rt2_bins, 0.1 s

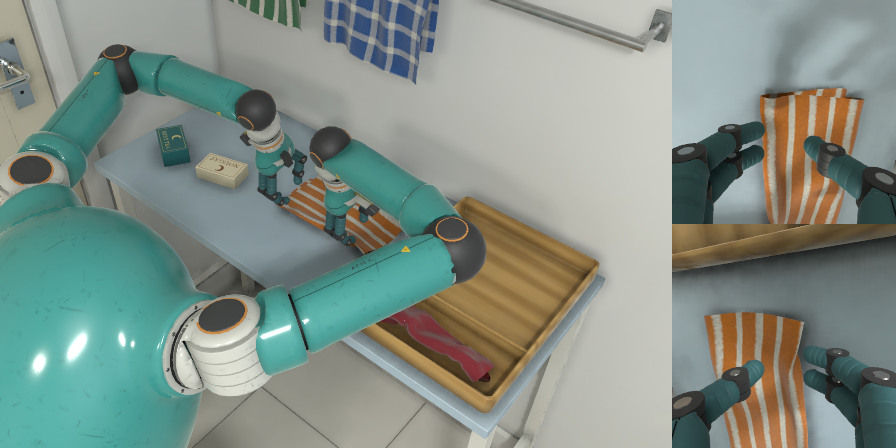R 536 -86 65, 29 -1 -96, -96 1 -29, 33, tips 0 -26 145, 12 24 147, -12 25 146. L 535 90 66, 30 0 -95, 95 -1 30, 33, tips 0 26 146, 12 -24 147, -12 -25 147. Base. Camera -224 -683 966, 56 47 -68, 65 -76 1

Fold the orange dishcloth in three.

0 129 128 129 129 132 128 187 128 128 128 128 128 128 128 128 128 129 128 129 130 130 128 186 128 128 128 128 128 128 128 128 128 128 128 128
